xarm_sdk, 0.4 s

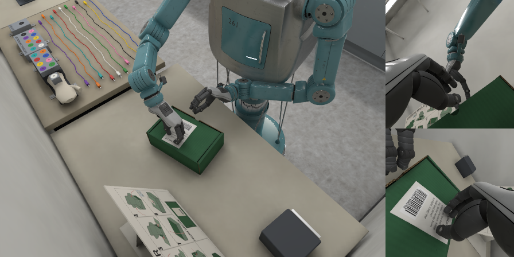R 531 -1 897, 15 4 -99, 2 100 4, 28, tips 16 26 125, 21 69 126, 4 69 125. L 400 -11 906, 91 -22 -35, -34 8 -94, 14, tips 15 -32 125, 21 -61 126, 4 -61 125. Base. Camera 864 461 1700, -40 -43 -81, -65 75 -8
right.set_servo_cartesian([531.0, -0.7, 896.6, 177.6, 8.3, 178.5])
right.set_gripper_position(250)
right.move_thumb(16.4, 26.0, 124.7)
right.move_index(21.2, 69.3, 125.5)
right.move_middle(4.1, 69.3, 125.4)
left.set_servo_cartesian([399.6, -10.7, 905.7, -110.4, -0.2, -103.3])
left.set_gripper_position(120)
left.move_thumb(14.7, -32.5, 124.5)
left.move_index(21.2, -60.9, 125.7)
left.move_middle(3.9, -61.1, 124.9)
base.move(0.0, 0.0, 0.0)

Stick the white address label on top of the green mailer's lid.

right.set_servo_cartesian([532.9, -3.8, 886.6, 177.4, 8.2, 178.6])
right.set_gripper_position(324)
right.move_thumb(11.4, 18.0, 124.7)
right.move_index(21.6, 69.7, 125.9)
right.move_middle(4.1, 68.7, 125.4)
left.set_servo_cartesian([402.9, -11.6, 905.7, -110.4, -0.2, -103.2])
left.set_gripper_position(116)
left.move_thumb(14.8, -32.6, 124.3)
left.move_index(21.2, -60.8, 125.7)
left.move_middle(3.9, -61.2, 124.9)
